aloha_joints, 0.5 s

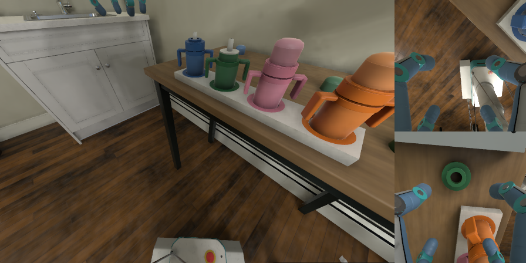R joints 65 98 -63 134 98 -80 -44, 320 -366 941, 0 1 -100, -11 99 1, 86, tips 0 -50 123, 50 0 123, 0 50 123, -50 0 123. L joints 92 41 -73 66 -84 93 -5, 573 190 986, 0 0 -100, 65 -76 0, 77, tips 0 46 122, 45 0 123, 0 -45 123, -45 0 123. Torso joints 407. Base. Camera 158 3 1001, 71 2 -71, 3 -100 0
[1.606, 0.722, -1.282, 1.158, -1.467, 1.630, -0.091, 0.61, 0.000, 0.046, 0.122, 0.045, 0.000, 0.123, 0.000, -0.045, 0.123, -0.045, 0.000, 0.123, 1.139, 1.707, -1.095, 2.342, 1.714, -1.388, -0.768, 0.69, 0.000, -0.050, 0.123, 0.050, 0.000, 0.123, 0.000, 0.050, 0.123, -0.050, 0.000, 0.123, 0.407, 0.000, 0.000, 0.000]

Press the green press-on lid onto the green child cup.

[1.608, 0.723, -1.281, 1.159, -1.466, 1.632, -0.091, 0.62, 0.000, 0.046, 0.122, 0.046, 0.000, 0.123, 0.000, -0.046, 0.123, -0.046, 0.000, 0.123, 0.989, 1.677, -1.253, 2.309, 1.483, -1.198, -0.678, 0.69, 0.000, -0.050, 0.123, 0.050, 0.000, 0.124, 0.000, 0.050, 0.123, -0.050, 0.000, 0.123, 0.405, 0.000, 0.000, 0.000]
